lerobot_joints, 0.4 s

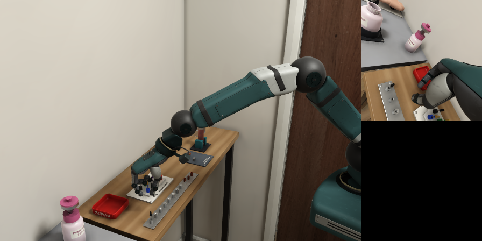R joints -47 35 82 26 -1, 506 503 77, 0 0 -100, 67 74 0, 8, tips 15 31 124, 16 63 125, 6 44 74. Torso joints 475. Camera -140 1071 661, 62 -69 -39, -75 -67 0
{"j1.pos": -47.2, "j2.pos": 35.2, "j3.pos": 82.1, "j4.pos": 25.7, "j5.pos": -0.5, "grip.pos": 8, "thumb_x.pos": 14.7, "thumb_y.pos": 30.6, "thumb_z.pos": 124.1, "index_x.pos": 15.7, "index_y.pos": 63.4, "index_z.pos": 124.8, "middle_x.pos": 6.4, "middle_y.pos": 43.7, "middle_z.pos": 73.9, "t1.pos": 475.2}

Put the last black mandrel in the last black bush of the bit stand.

{"j1.pos": -51.3, "j2.pos": 34.5, "j3.pos": 84.3, "j4.pos": 24.3, "j5.pos": 0.1, "grip.pos": 8, "thumb_x.pos": 14.9, "thumb_y.pos": 31.4, "thumb_z.pos": 124.1, "index_x.pos": 15.5, "index_y.pos": 63.7, "index_z.pos": 124.8, "middle_x.pos": 6.3, "middle_y.pos": 43.6, "middle_z.pos": 73.6, "t1.pos": 475.2}
